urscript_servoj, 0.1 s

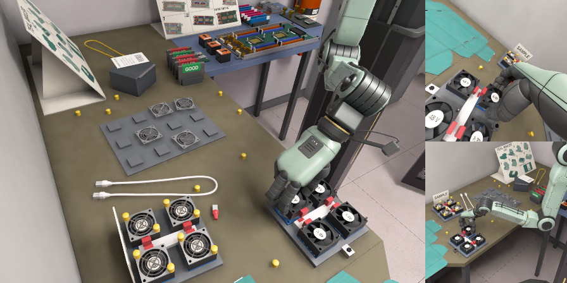R joints -38 -2 113 -25 -85 41, 484 221 62, -1 0 -100, 99 -13 -1, 55, tips 20 19 149, 31 93 150, 8 93 150, -13 51 67. Torso joints 745. Base. Camera 889 398 594, -48 -55 -69, -79 61 5
servoj([-0.6554, -0.0311, 1.9799, -0.4339, -1.4789, 0.7182])
rq_move(133)
set_thumb([0.020, 0.019, 0.149])
set_index([0.031, 0.093, 0.150])
set_middle([0.008, 0.093, 0.150])
set_ring([-0.013, 0.051, 0.067])
set_torso([0.745])
set_base([0.000, 0.000, 0.0000])

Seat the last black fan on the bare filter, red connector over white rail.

servoj([-0.6558, -0.0400, 1.9526, -0.4360, -1.4441, 0.7348])
rq_move(167)
set_thumb([0.021, 0.031, 0.148])
set_index([0.031, 0.087, 0.149])
set_middle([0.008, 0.087, 0.149])
